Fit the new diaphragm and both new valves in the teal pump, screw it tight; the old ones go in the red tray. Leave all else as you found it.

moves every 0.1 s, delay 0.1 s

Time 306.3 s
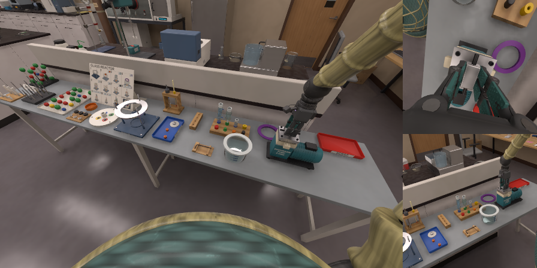C545 R615625376500600500533500595028e599472303 E500546

R499497500
hold
hold
hold
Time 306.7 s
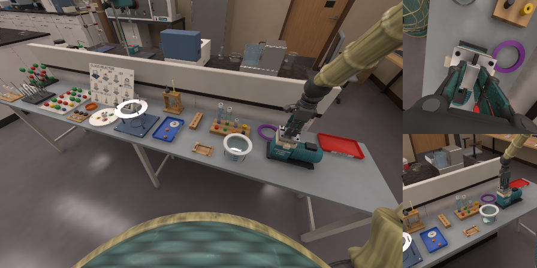C545 R615624376500600500533500595028e599472303 E500546

R499487500
R501475499
R509468496
R519470493
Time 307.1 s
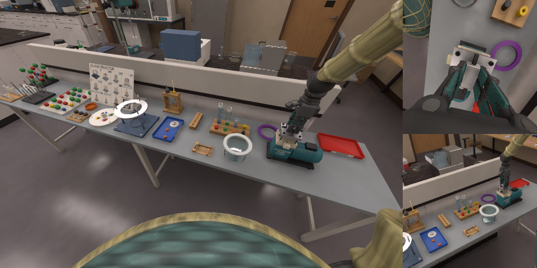C545 R615618376500600500533500595028e599470300 E500546

R535481489e521496479
R547494485e531503482
R553500482e532506484
R554499482e530507484
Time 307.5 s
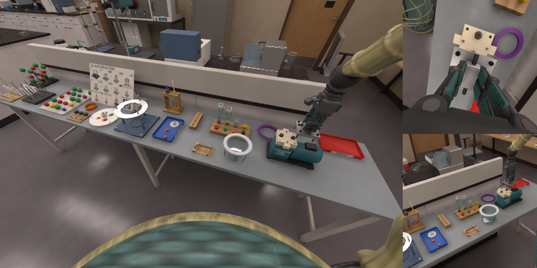C545 R632612371500600500533500595028e607468290 E500546

R553497482e529507484
R552498482e528508485
R553500483e528509486
R552503483e528512487
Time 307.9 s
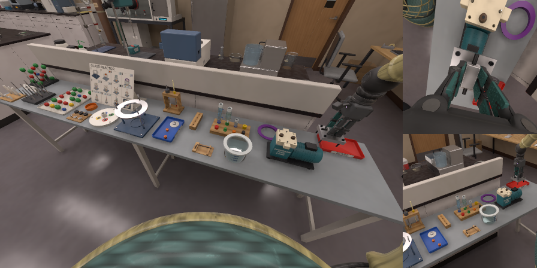C545 R655612363500600500533500595028e620471283 E500546

R550510483e529515491
R547518483e529519495
R541529486e529523502
R533539489e527527509
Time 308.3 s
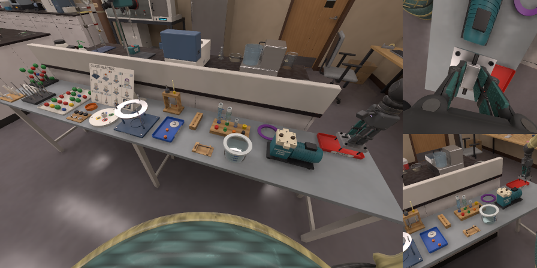C545 R677618356499600500533500594028e633477279 E500546

R522547493e524529515
R512551496e521530519
R504550498e517529521
R500546499e513528521
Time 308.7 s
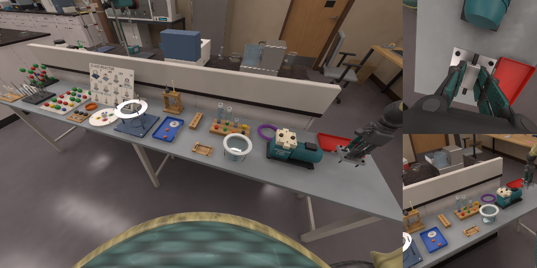C545 R686640353500600500533500594028e644490284 E500546

R498539499e510525518
R498531500500500500500e508521514
R498524500e507517511
R498520500e506514509
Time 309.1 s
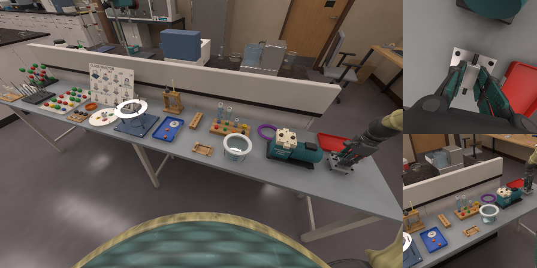C545 R686656353500600499533501594028e649501291 E500546

R498516500e505512507
R498512499
R499505499
hold
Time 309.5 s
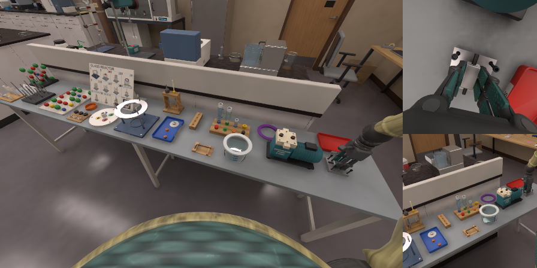C545 R686663353500600499533501594028e651506295 E500546

hold
R500498500
hold
hold
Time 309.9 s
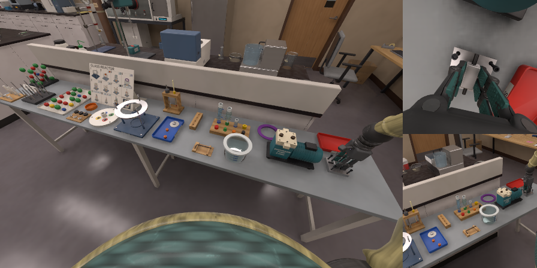C545 R686663353500600500533501594028e651506295 E500546

hold
R499499500500500500510
R499499500500500500508
hold
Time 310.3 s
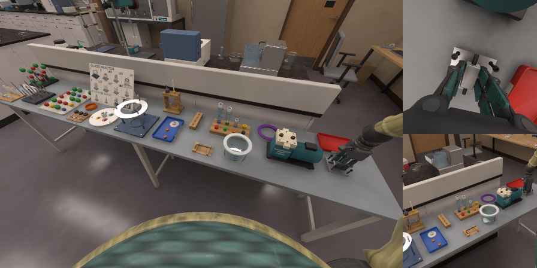C545 R686663353500600500533501594038e652506295 E500546

hold
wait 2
R499489500
R499477500
R499464500
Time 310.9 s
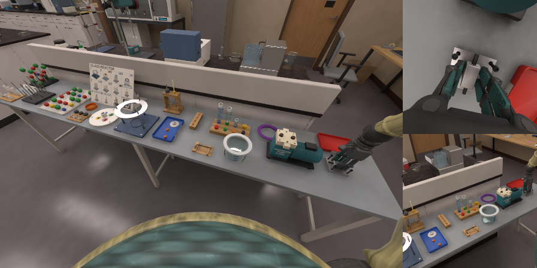C545 R686662353499600499533501594036e651505294 E500546

R498455499e489472482
R495448501e485469480
R490447503e482469481
R483450505e478470485
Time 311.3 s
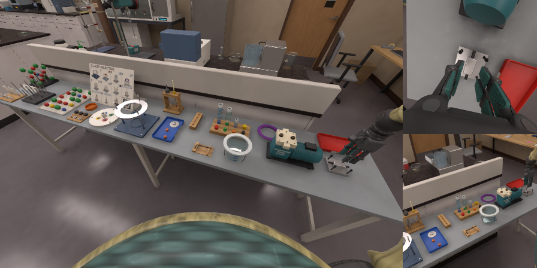C545 R685644353500600500533500594036e646493287 E500546

R475455508e475471490
R465463512e472474497
R457472514e470478503
R452483515e470482508
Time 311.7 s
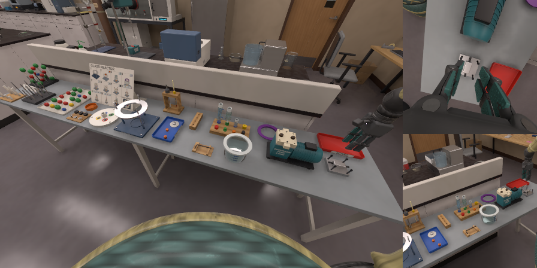C545 R675624357500600500533500594036e635481282 E500546

R450491516500500500500e472486512
R449496517e473489514
R449498517e473492515
R448499516e472493516
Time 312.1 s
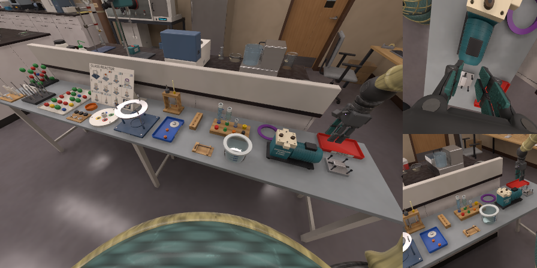C545 R654619364500600500533500594036e622474287 E500546

R448500516e472494516
R451500516e474495515
R456501515e477497513
R467506510e483501513
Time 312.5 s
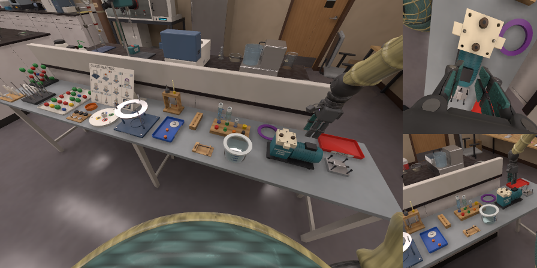C545 R632619371501600500533500594036e609471295 E500546

R478512506e491504513
R489513504e499506510
R497512501
R500507500
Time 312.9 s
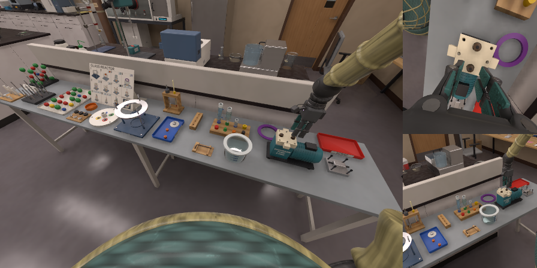C545 R621623374500600499533500594036e604472300 E500546

hold
hold
hold
hold
hold
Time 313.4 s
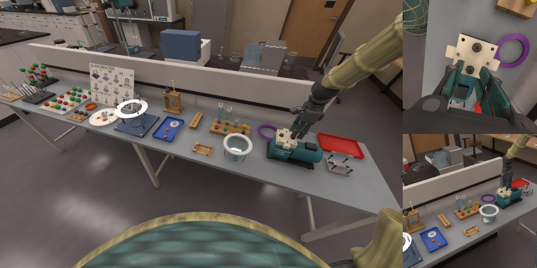C545 R621625374500600500533500594036e604473301 E500546

hold
R499507499
R499514499
R500516500
R500512501
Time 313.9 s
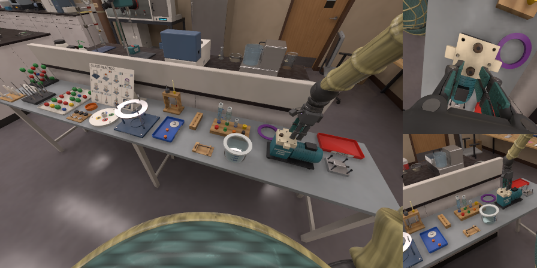C545 R621629374500600500533500594036e605475304 E500546

R499506500
R499501499
hold
R500499500500500500474
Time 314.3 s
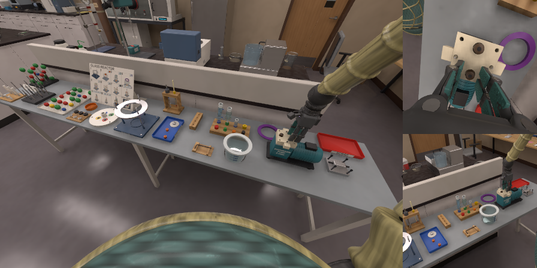C545 R621632374500600500533500594036e605476305 E500546

hold
hold
hold
hold
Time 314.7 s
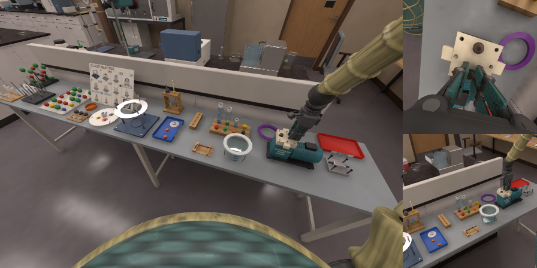C545 R621631374500600500533500594015e605476305 E500546

hold
R500489500500500500494
R503479500500500500504
R518478501e510494485
R536486502e522501487
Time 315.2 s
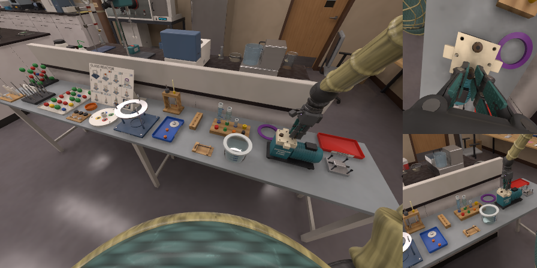C545 R622627374500600500533500594015e604474302 E500546

R549495503500500500500e529508491
R553500504e530512494
R552499504e529514495
R550498504e527514496
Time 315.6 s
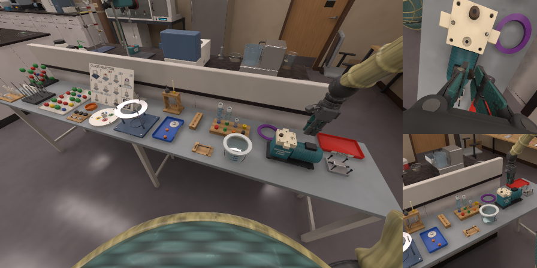C545 R641624375499600500533501595015e616477298 E500546

R551499503e526515497
R552501503e527517497
R552501504e526518497
R552500504e525519498
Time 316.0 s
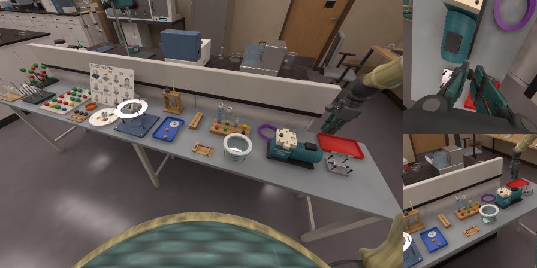C545 R663624377499600500532500595015e629484296 E500546

R551499504e525520498
R551499504e524521498
R551501504e523523500
R551504504e523526501
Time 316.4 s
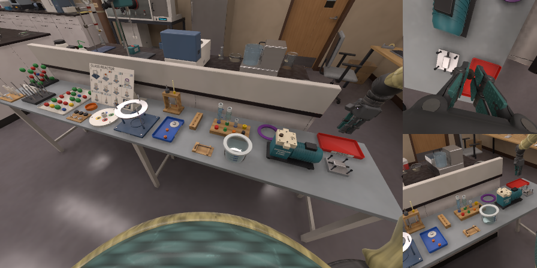C545 R686624379499600500533500595015e640493295 E500546

R549509504500499499500e523529504
R547517503e523533506
R541527503
R534536502
